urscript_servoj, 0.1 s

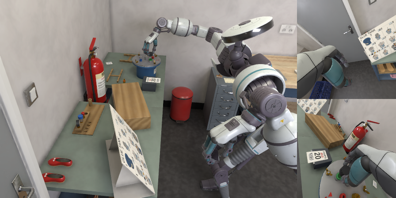R joints 141 101 -100 97 109 -70 -37, 550 -672 237, 1 0 -100, 85 52 0, 35, tips 21 30 153, 34 86 155, 9 86 154. L joints 6 68 73 127 79 -108 25, 416 593 383, 0 0 -100, -97 -26 0, 40, tips 21 -27 153, 30 -88 155, 6 -88 154. Torso joints 403. Base. Camera 721 1152 1006, -8 -83 -56, -100 7 3
servoj([2.4555, 1.7590, -1.7501, 1.6978, 1.8987, -1.2203, -0.6454]) # right
rq_move(180) # right
set_thumb([0.021, 0.030, 0.153]) # right
set_index([0.034, 0.086, 0.155]) # right
set_middle([0.009, 0.086, 0.154]) # right
servoj([0.1107, 1.1838, 1.2685, 2.2141, 1.3740, -1.8800, 0.4436]) # left
rq_move(169) # left
set_thumb([0.021, -0.027, 0.153]) # left
set_index([0.030, -0.088, 0.155]) # left
set_middle([0.006, -0.088, 0.154]) # left
set_torso([0.403])
set_base([0.000, 0.000, 0.0000])

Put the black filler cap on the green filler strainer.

servoj([2.4311, 1.7708, -1.7736, 1.6930, 1.9198, -1.1913, -0.6955]) # right
rq_move(212) # right
set_thumb([0.022, 0.041, 0.151]) # right
set_index([0.033, 0.079, 0.153]) # right
set_middle([0.009, 0.082, 0.153]) # right
rq_move(168) # left
set_base([0.000, 0.000, 0.0001])
